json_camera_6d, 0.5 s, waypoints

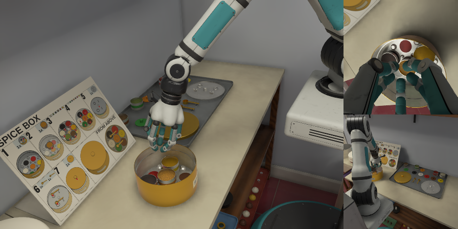R -37 93 938, -21 89 41, 92 32 -21, 22, tips 0 -19 147, 19 -6 147, 11 15 147, -11 15 146, -18 -6 147. Base. Camera 708, -9 -84 -53
{"arm": {"position": [-0.037, 0.093, 0.938], "rotation": [0.316, -0.333, 0.889, 0.924, 0.319, -0.209], "gripper": 0.022, "thumb": [0.000, -0.019, 0.147], "index": [0.019, -0.006, 0.147], "middle": [0.011, 0.015, 0.147], "ring": [-0.011, 0.015, 0.146], "little": [-0.018, -0.006, 0.147]}, "base": [0.000, 0.000, 0.000]}

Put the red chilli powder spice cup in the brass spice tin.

{"arm": {"position": [-0.034, 0.000, 1.102], "rotation": [0.582, -0.260, 0.770, 0.757, 0.518, -0.397], "gripper": 0.022, "thumb": [0.000, -0.019, 0.147], "index": [0.019, -0.007, 0.147], "middle": [0.011, 0.016, 0.147], "ring": [-0.011, 0.015, 0.147], "little": [-0.018, -0.006, 0.147]}, "base": [0.000, 0.000, 0.000]}
